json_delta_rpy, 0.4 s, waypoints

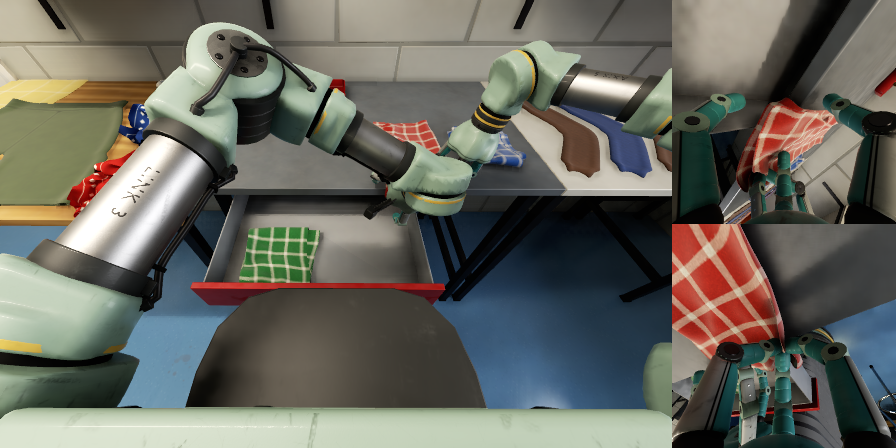R 542 -256 800, 1 18 -98, -87 -48 -10, 2, tips 0 -10 143, 9 4 142, -7 2 142. L 526 -146 785, 68 -1 -73, 37 86 34, 97, tips 0 57 146, 49 -28 147, -49 -28 147. Base. Head 0 52. Camera 101 -2 1203, 62 0 -79, 0 -100 0

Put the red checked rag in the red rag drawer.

{"right": {"position": {"x": -0.1, "y": -1.9, "z": 0.3}, "rotation": {"roll": 1.5, "pitch": 1.2, "yaw": -8.0}, "grip": 0.11, "thumb": {"thumb_x": 0.0, "thumb_y": 19.0, "thumb_z": -12.1}, "index": {"index_x": -25.6, "index_y": -14.1, "index_z": -20.7}, "middle": {"middle_x": 24.8, "middle_y": -12.9, "middle_z": -20.3}}, "left": {"position": {"x": 38.0, "y": -6.1, "z": -2.4}, "rotation": {"roll": 0.0, "pitch": -0.1, "yaw": 0.0}, "grip": 0.69, "thumb": {"thumb_x": 0.0, "thumb_y": -0.3, "thumb_z": 0.0}, "index": {"index_x": 0.7, "index_y": 0.0, "index_z": 0.0}, "middle": {"middle_x": -0.4, "middle_y": -0.1, "middle_z": 0.0}}}
